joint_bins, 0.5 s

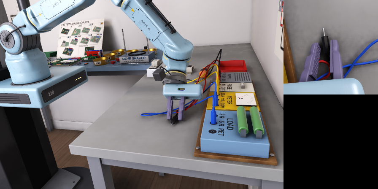R joints -1 65 -4 77 -66 59 -69, 674 -139 15, 0 -65 -76, -100 1 0, 19. Torso joints 539. Base. Camera 814 -680 296, -35 87 -35, 94 33 -12

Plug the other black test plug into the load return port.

128 128 128 128 128 129 127 1 128 128 128 128
